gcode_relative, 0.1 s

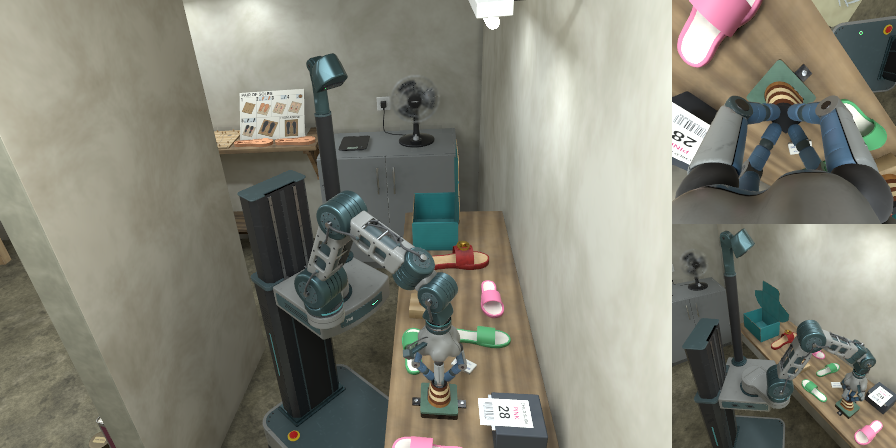R 545 -43 93, 1 0 -100, -63 78 0, 23, tips 0 -20 156, 20 0 156, 0 21 156, -18 0 156. Base. Camera 1125 -752 1073, -69 53 -50, 65 75 -11

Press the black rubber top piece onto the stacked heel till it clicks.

G91 G1 X-0.5 Y0.6 Z3.2 A0.0 B0.0 C0.0 S7.8
